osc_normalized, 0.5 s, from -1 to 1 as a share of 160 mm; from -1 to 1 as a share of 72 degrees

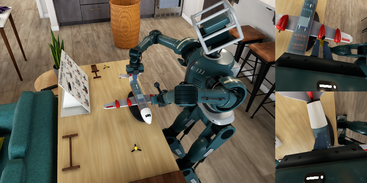R 376 -292 150, 1 0 -100, -100 1 -1, 0. L 297 -63 151, 0 -71 -70, -100 0 1, 14. Base. Camera 668 904 1069, -20 -75 -64, -97 25 1

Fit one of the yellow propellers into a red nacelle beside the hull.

[0.000, 0.000, 0.000, 0.000, 0.000, 0.000, 1.00, -0.004, -0.002, -0.028, 0.003, 0.005, 0.001, 0.88, 0.000, 0.000, 0.000]
